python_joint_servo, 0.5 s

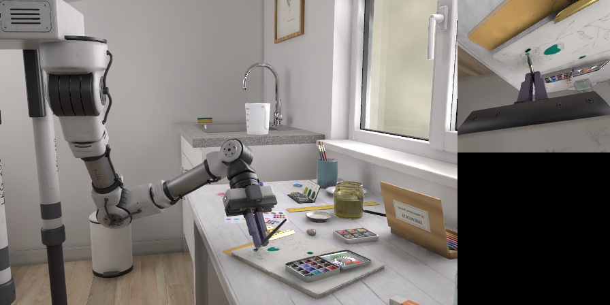R joints -90 31 92 126 111 91 -135, 624 -59 45, 17 -65 -74, 97 25 -1, 6. Torso joints 638. Base. Camera 482 -920 367, 9 99 -15, 100 -9 -1
arm.servo_j([-1.575, 0.544, 1.598, 2.196, 1.934, 1.594, -2.363])
arm.gripper.move(0.006)
torso.move(0.638)
base.move(0.000, 0.000, 0.000)

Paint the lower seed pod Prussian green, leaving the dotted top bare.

arm.servo_j([-1.577, 0.547, 1.597, 2.192, 1.930, 1.594, -2.358])
arm.gripper.move(0.000)
